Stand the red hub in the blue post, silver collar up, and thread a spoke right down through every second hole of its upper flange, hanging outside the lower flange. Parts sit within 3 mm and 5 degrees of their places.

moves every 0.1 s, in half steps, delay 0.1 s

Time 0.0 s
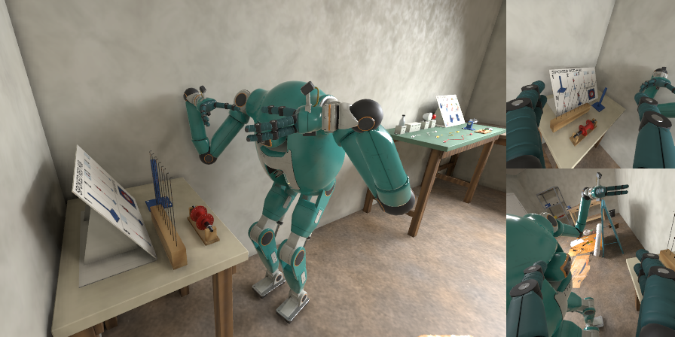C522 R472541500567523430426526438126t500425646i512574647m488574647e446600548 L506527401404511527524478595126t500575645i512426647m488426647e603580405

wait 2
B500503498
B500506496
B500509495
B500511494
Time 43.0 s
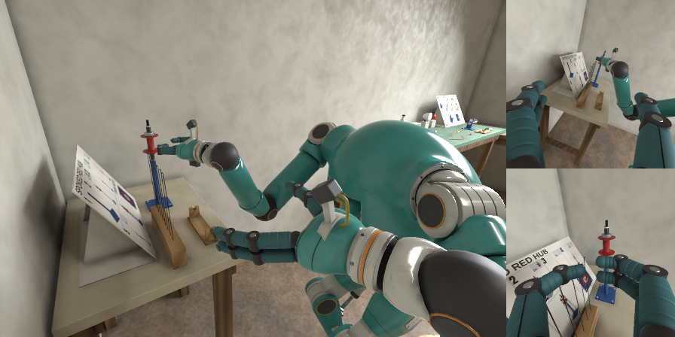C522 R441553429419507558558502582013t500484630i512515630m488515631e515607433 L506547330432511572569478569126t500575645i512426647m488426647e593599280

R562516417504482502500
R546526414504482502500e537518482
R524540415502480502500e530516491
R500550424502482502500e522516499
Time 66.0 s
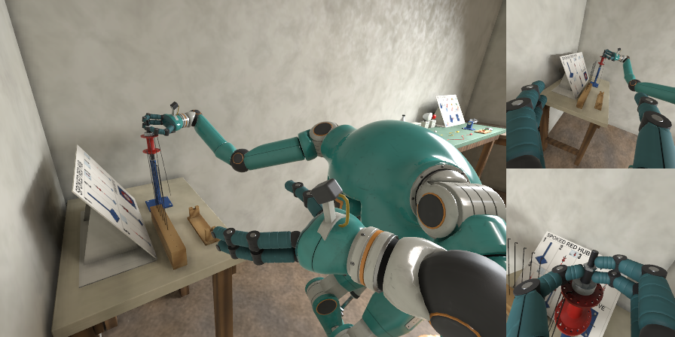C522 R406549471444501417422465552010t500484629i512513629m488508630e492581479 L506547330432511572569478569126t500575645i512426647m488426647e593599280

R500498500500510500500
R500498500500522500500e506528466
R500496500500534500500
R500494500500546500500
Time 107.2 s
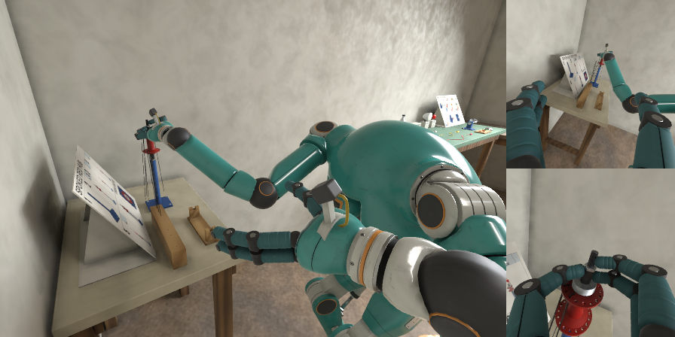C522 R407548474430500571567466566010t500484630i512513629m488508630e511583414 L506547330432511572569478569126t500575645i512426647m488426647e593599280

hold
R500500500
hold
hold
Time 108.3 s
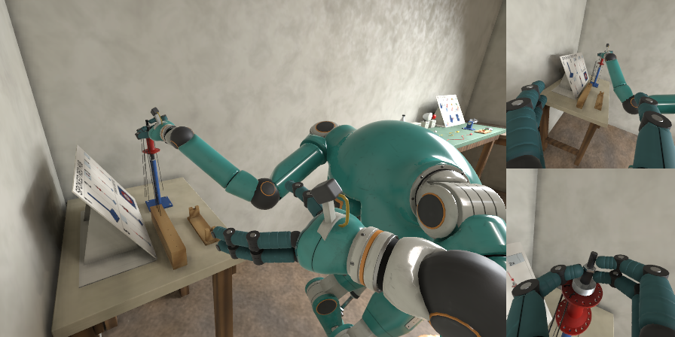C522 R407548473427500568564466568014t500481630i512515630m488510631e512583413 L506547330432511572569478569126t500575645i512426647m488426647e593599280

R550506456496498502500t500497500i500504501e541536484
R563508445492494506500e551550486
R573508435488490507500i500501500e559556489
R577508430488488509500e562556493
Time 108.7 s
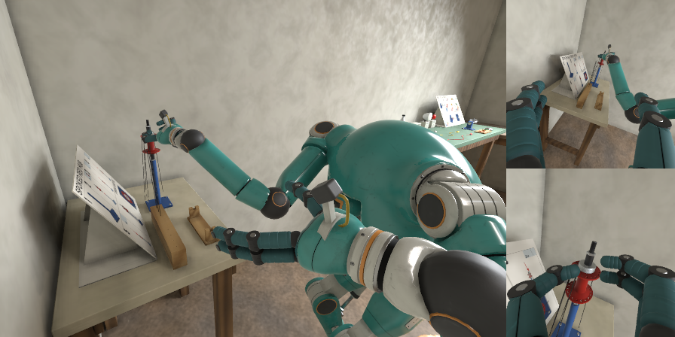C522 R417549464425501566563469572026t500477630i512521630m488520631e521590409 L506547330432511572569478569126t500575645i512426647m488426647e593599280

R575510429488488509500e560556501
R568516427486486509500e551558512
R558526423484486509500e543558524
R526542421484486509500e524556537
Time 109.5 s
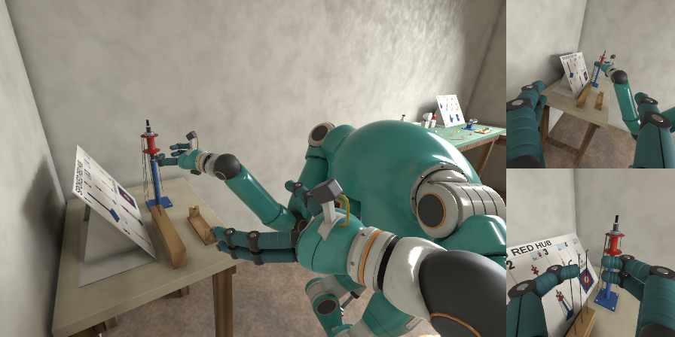C522 R435562432413502549549495587027t500477630i512521630m488521631e536613419 L506547330432511572569478569126t500575645i512426647m488426647e593599280

R462522492e464506542
R468512506498498500500e471502529
R473504511
R486500507
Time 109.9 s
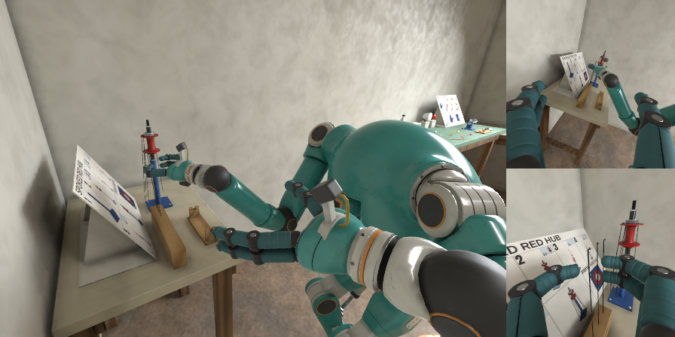C522 R427568429411502546546499589027t500477630i512521630m488521631e529615427 L506547330432511572569478569126t500575645i512426647m488426647e593599280

hold
hold
Rt500506500i500496501m500496500
Rm500495500
Rt500505500i500495500m500495500
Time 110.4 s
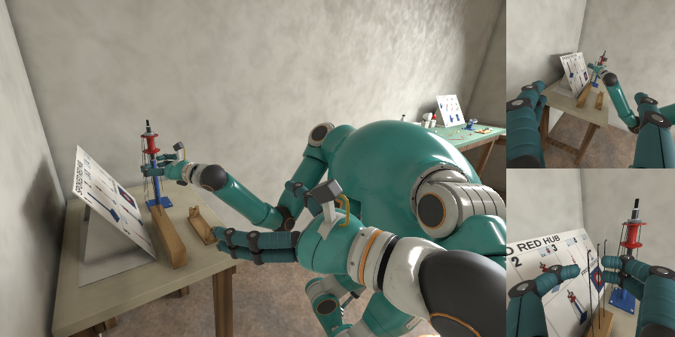C522 R425568429411502546546499589025t500478630i512521631m488521631e528614428 L506547330432511572569478569126t500575645i512426647m488426647e593599280

Rt500503500i500494500m500495500
Rt500502500i500494500m500495500
Rt500503500i500495500m500495500
Rt500503500i500494500m500495500
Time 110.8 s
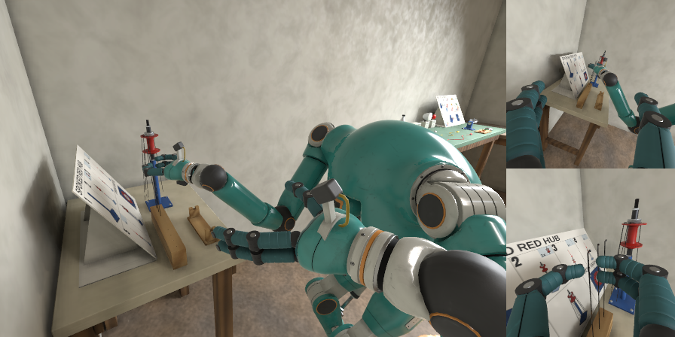C522 R425568429411502546546499589013t500484630i512514631m488514631e528614428 L506547330432511572569478569126t500575645i512426647m488426647e593599280

Rt500504500i500494500m500495500
Rt500504500i500494500m500495500
Rt500505499i500495499m500495499
Rt500505499m500496499
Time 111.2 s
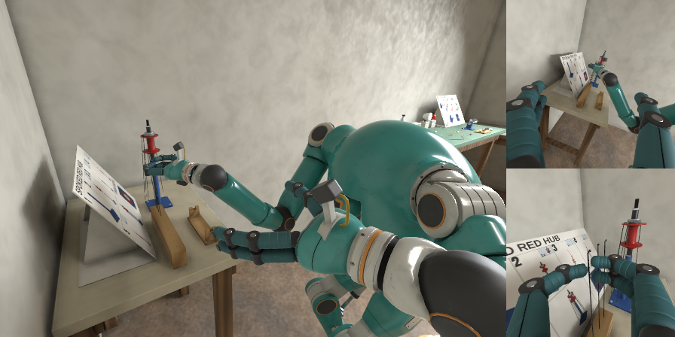C522 R425568429411502546546499589003t500488630i512507631m488508631e528614428 L506547330432511572569478569126t500575645i512426647m488426647e593599280

Rt500505500m500497500
Rt500500499m500500501
Rt500501498i500498499m500499499
Rt500502497i500496498m500498498
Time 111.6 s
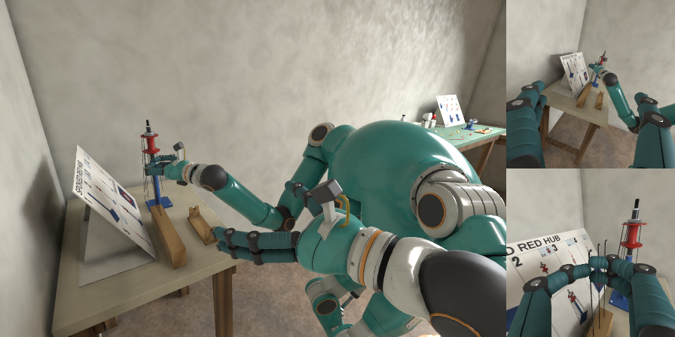C522 R425568429411502546546499589000t500492630i512505631m488505631e528614428 L506547330432511572569478569126t500575645i512426647m488426647e593599280

Ri500497498
Rm500498499
R502496500500500502500t500502499i500497499
R506486496
R506470496500500502500i500498499
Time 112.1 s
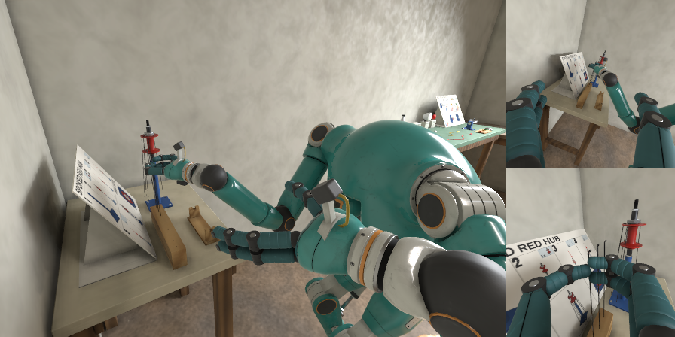C522 R426567429411501546546500589000t500491629i512504630m488504630e528614428 L506547330432511572569478569126t500575645i512426647m488426647e593599280

R504448496m500499499
R502432502t500501499
R504422506500498500500t500501500
R509416518498498500500m500499500
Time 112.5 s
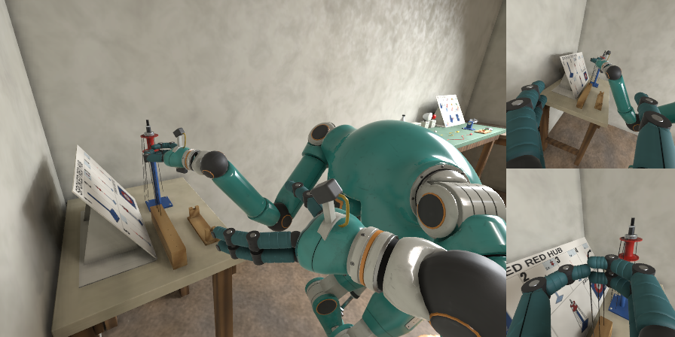C522 R426555429411501546546500589000t500491629i512504630m488504630e525610425 L506547330432511572569478569126t500575645i512426647m488426647e593599280

R514412533498496498500
R508412544496494496500
R496416552496494496500m500499499e448446506
R485418557496494498500
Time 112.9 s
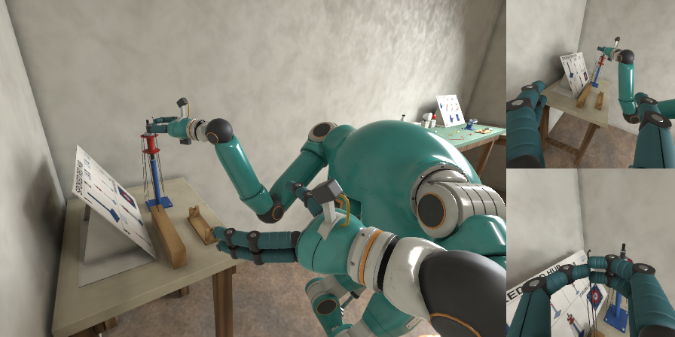C522 R428536436409504542542501591000t500491629i512504630m488504631e517600422 L506547330432511572569478569126t500575645i512426647m488426647e593599280

R479420559496494496500
R477418559496494496500
R475418559496492496500
R475420559496492496500
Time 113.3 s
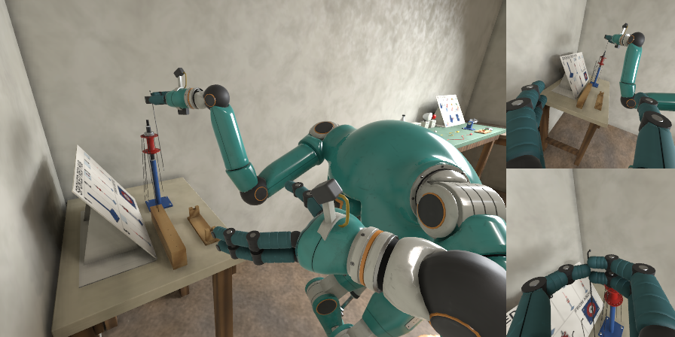C522 R423519449408507538538502592000t500491629i512504630m488504630e505586425 L506547330432511572569478569126t500575645i512426647m488426647e593599280

R477420559496492496500
R477424557496494498500
R475428555496494498500
R474442549498494496500
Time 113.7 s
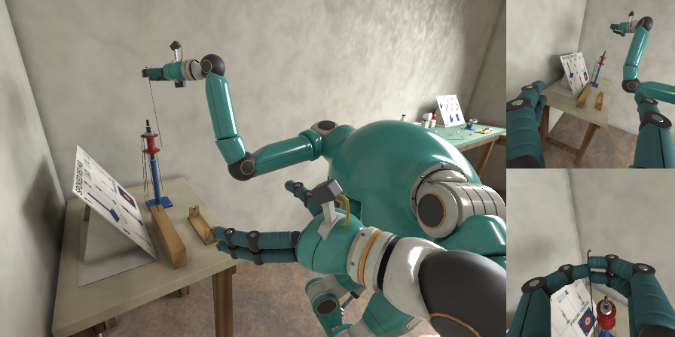C522 R418502461406511533534504594000t500491629i512504630m488504630e495567430 L506547330432511572569478569126t500575645i512426647m488426647e593599280

R470462543498494498500
R466480536498496500500
R462490532498498500500
R465496526
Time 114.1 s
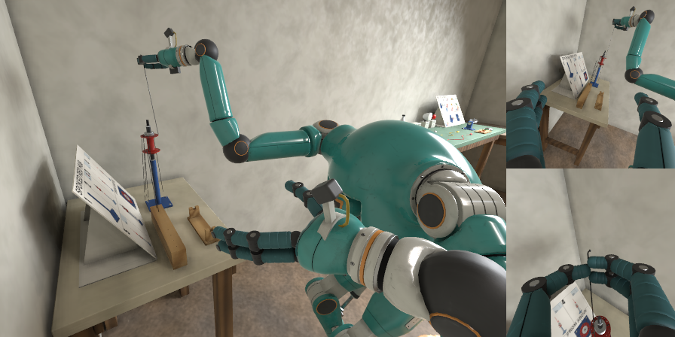C522 R411494470405513530530505595000t500491629i512504630m488504630e491555437 L506547330432511572569478569126t500575645i512426647m488426647e593599280

R473502521500498500500
R483502513500498500500
hold
R498500500
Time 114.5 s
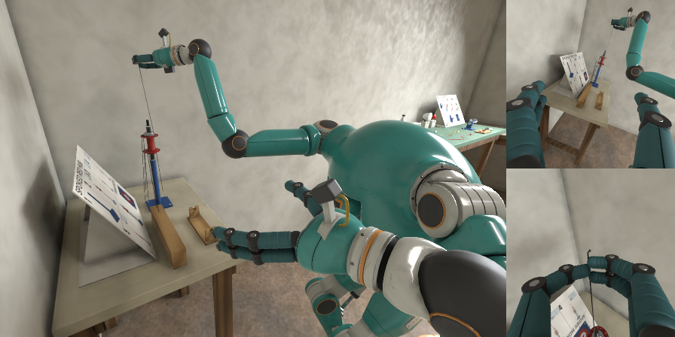C522 R405494474405513529529505595000t500491629i512504630m488504630e489553441 L506547330432511572569478569126t500575645i512426647m488426647e593599280

hold
hold
R500502500
R500504498
R498508496
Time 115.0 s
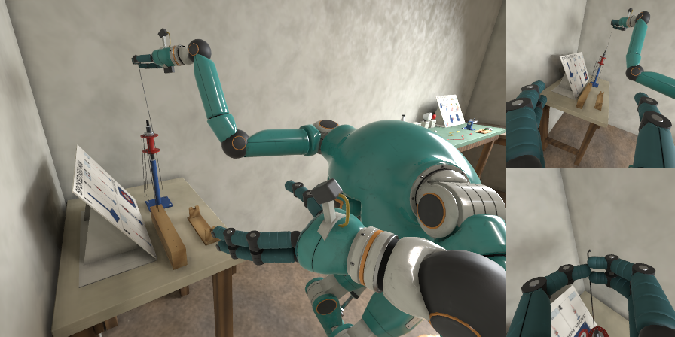C522 R405495474405513529529505595000t500491629i512504630m488504630e489553441 L506547330432511572569478569126t500575645i512426647m488426647e593599280

R498508496
R500508498
R500510498
R500510498e500514504
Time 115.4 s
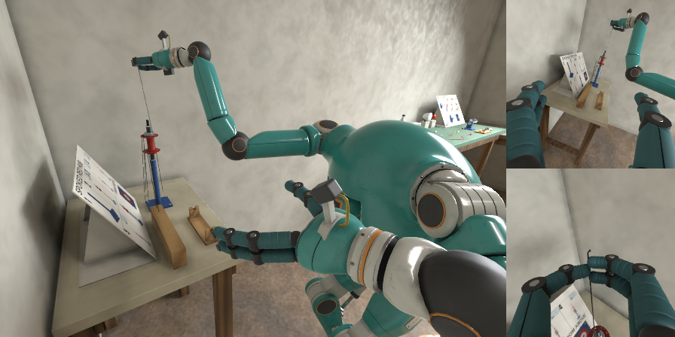C522 R405496473405513529529505595000t500491629i512504630m488504630e490554440 L506547330432511572569478569126t500575645i512426647m488426647e593599280

R500510500
R502510500
R502510498
hold
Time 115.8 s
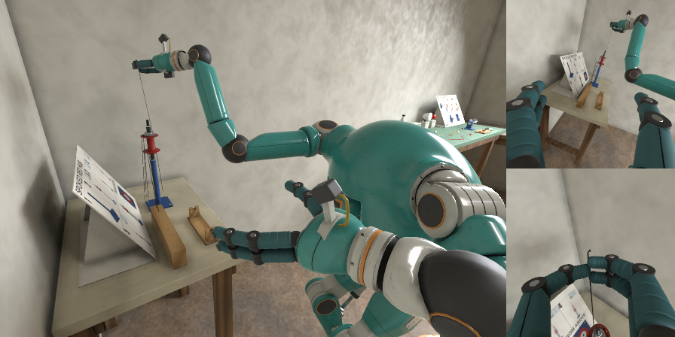C522 R405499473405513529529505595000t500491629i512504630m488504630e490557441 L506547330432511572569478569126t500575645i512426647m488426647e593599280

R500502500
hold
hold
R502510500
R502522500
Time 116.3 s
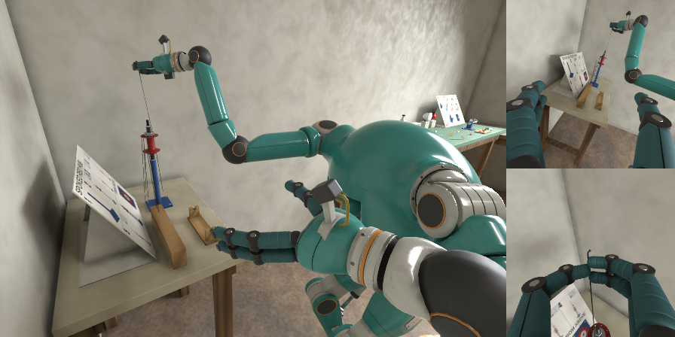C522 R405499473405513529529505595000t500491629i512504630m488504630e490558440 L506547330432511572569478569126t500575645i512426647m488426647e593599280

R504538500498502500500
R506550500498504500500
R506558496
R506560494500504500500
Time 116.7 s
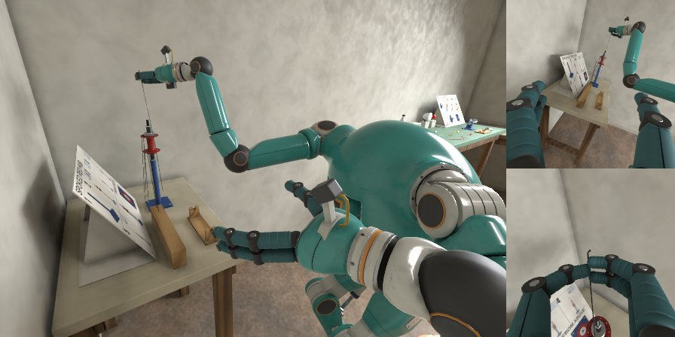C522 R407508473406514530531506595000t500491629i512504630m488505630e491565439 L506547330432511572569478569126t500575645i512426647m488426647e593599280

R508566494500504500500
R508572494502504500500
R508582492502504500500
R510584490502506500500
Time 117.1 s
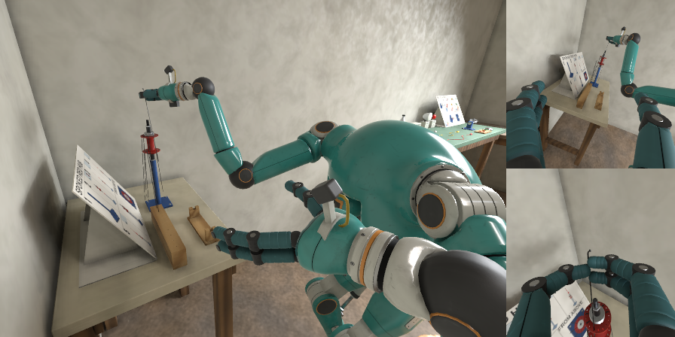C522 R408523472406513532533505594000t500491629i512504630m488504630e495578437 L506547330432511572569478569126t500575645i512426647m488426647e593599280

R510582490502506502500
R508576492502504502500e538566500
R506568494502504502500e534558504
R506562494
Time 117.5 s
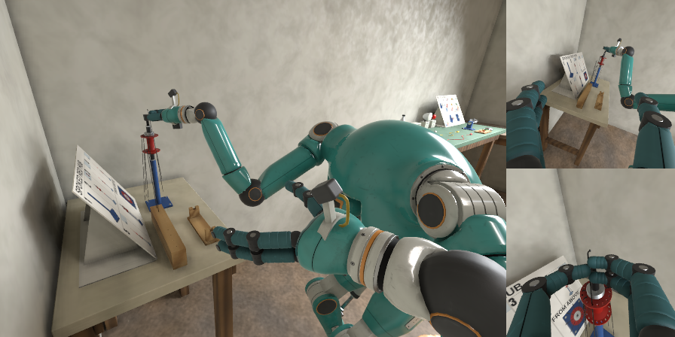C522 R411540470407512536536504593000t500491629i512504630m488505630e503593436 L506547330432511572569478569126t500575645i512426647m488426647e593599280

R504548496500502500500
R502530498500502500500
R502514500
hold
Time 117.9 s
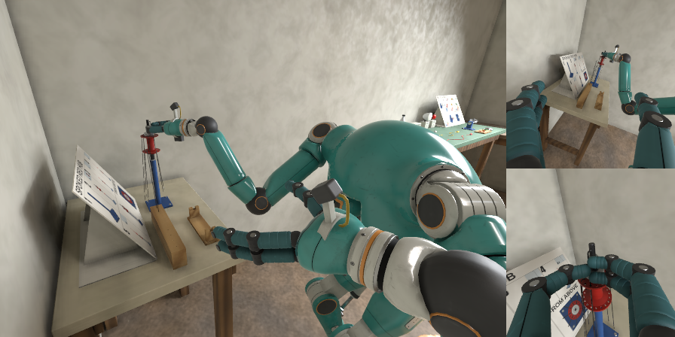C522 R412549469408511537538504592000t500491629i512504630m488505630e509601435 L506547330432511572569478569126t500575645i512426647m488426647e593599280

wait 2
R498498500i500499500
Rt500499500i500499500m500499500
R500496500t500498500i500502500m500502500
R502496500t500497500i500504500m500503500
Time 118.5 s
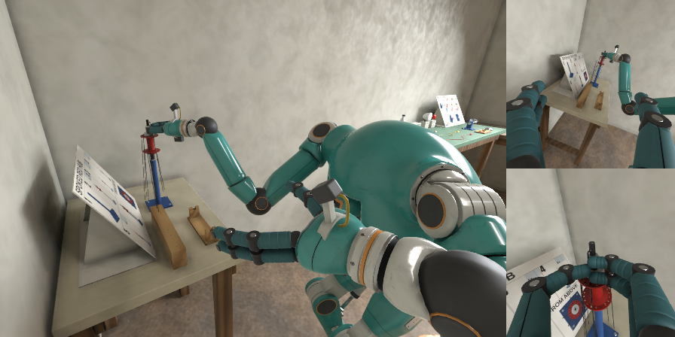C522 R412549469408511537538504592000t500491629i512504631m488504630e509601435 L506547330432511572569478569126t500575645i512426647m488426647e593599280

R510498494t500494500i500508500m500508500
R521504487502498500500i500509500m500509500
R531514469502496502500
R538520450502492504500
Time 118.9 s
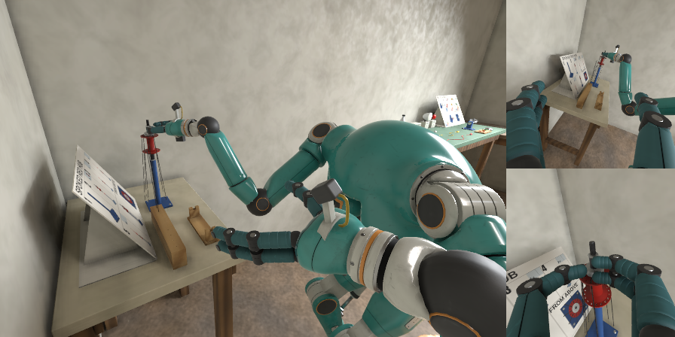C522 R414549468408511537537504593008t500486629i512511631m488511630e510602434 L506547330432511572569478569126t500575645i512426647m488426647e593599280

R545530432504488504500
R548534422506486504500
R544540418506484506500e573548485
R536544416506484506500e566552511
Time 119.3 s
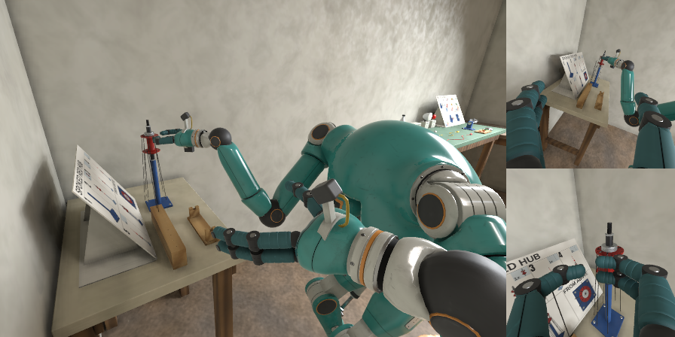C522 R423555455405507529530503595013t500485629i512514631m488515630e522610428 L506547330432511572569478569126t500575645i512426647m488426647e593599280

R518548423504484506500e553544519
R499548434504486504500e535536524
R482538457504490504500e506522532
R469524479502494502500e489510529
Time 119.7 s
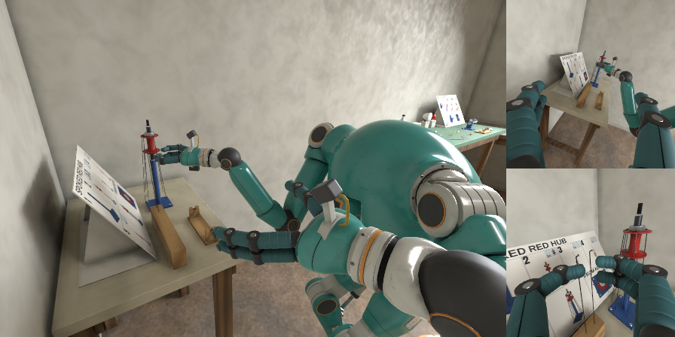C522 R428564438402502519519501598013t500485629i512514631m488515630e533619431 L506547330432511572569478569126t500575645i512426647m488426647e593599280

R466510494
R472502501
R484500503
hold
